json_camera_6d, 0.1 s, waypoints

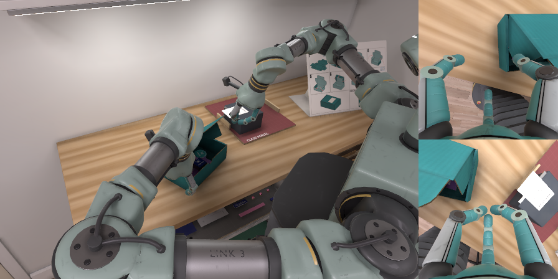R 96 -69 918, -31 61 73, 75 -32 58, 8, tips 0 -11 147, 11 6 146, -11 6 147. L -98 105 738, -17 52 84, 18 -82 54, 96, tips 0 57 147, 48 -28 147, -48 -28 147. Base. Camera 650, 3 -79 -62
{"right": {"position": [0.096, -0.069, 0.918], "rotation": [-0.587, -0.729, 0.352, 0.746, -0.320, 0.583], "gripper": 0.008, "thumb": [0.000, -0.011, 0.147], "index": [0.011, 0.006, 0.146], "middle": [-0.011, 0.006, 0.147]}, "left": {"position": [-0.098, 0.105, 0.738], "rotation": [-0.969, -0.242, -0.050, 0.177, -0.820, 0.544], "gripper": 0.096, "thumb": [0.000, 0.057, 0.147], "index": [0.048, -0.028, 0.147], "middle": [-0.048, -0.028, 0.147]}, "base": [0.000, 0.000, 0.000]}

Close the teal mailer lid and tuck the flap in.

{"right": {"position": [0.096, -0.092, 0.892], "rotation": [-0.548, -0.728, 0.412, 0.785, -0.279, 0.553], "gripper": 0.000, "thumb": [0.000, -0.005, 0.144], "index": [0.004, 0.002, 0.142], "middle": [-0.003, 0.002, 0.142]}, "left": {"position": [-0.109, 0.102, 0.743], "rotation": [-0.997, 0.053, -0.063, -0.075, -0.900, 0.429], "gripper": 0.122, "thumb": [0.000, 0.069, 0.147], "index": [0.060, -0.034, 0.147], "middle": [-0.060, -0.034, 0.147]}, "base": [0.000, -0.001, 0.001]}
